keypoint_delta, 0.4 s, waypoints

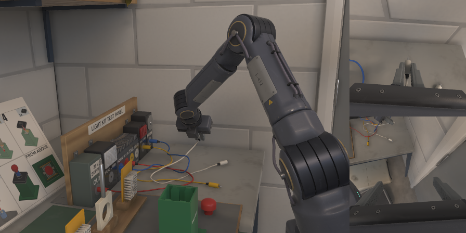R 570 153 1039, -50 78 38, 47 -13 87, 110. L 79 415 1228, 24 70 68, 95 0 -33, 12. Base. Camera 1318, -1 27 96, 100 2 0

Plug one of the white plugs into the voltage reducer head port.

R500500500 L494496496413500521434500496 B500500500
